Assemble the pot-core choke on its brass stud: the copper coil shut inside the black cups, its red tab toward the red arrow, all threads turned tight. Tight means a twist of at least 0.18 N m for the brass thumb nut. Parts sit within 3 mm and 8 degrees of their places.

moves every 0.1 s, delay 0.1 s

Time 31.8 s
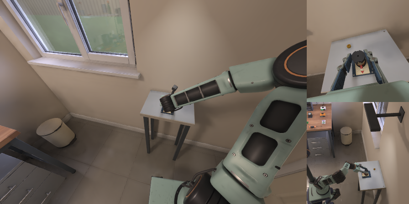C543 R530627383515563576598500481046e578527294

R500505500
R500506500501501500500
R500505500501501499500
R500504500
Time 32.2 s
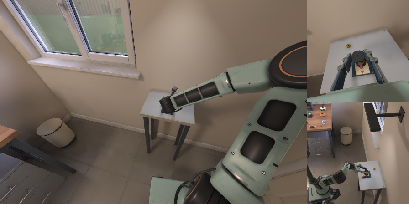C543 R530629383516562577598500480046e578528296

R499503500
R500504500
R500504500
R500505499
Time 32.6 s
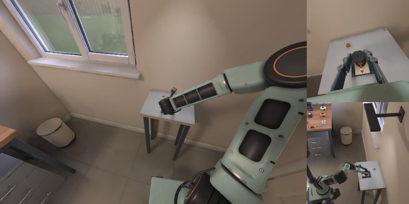C543 R530630383516562577598499480046e578530298

R500506499
R500506500
R500505500
R500505500
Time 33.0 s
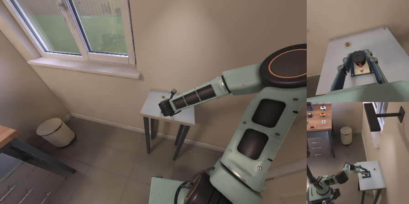C543 R530633383516562577598499480046e579532300

R500505500
R500506500
R500505499
R500505500
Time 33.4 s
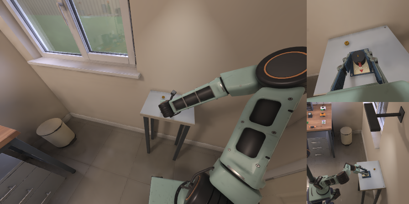C543 R530635383516562577598499480046e579534302

R500505500
hold
hold
R500500500500500500513
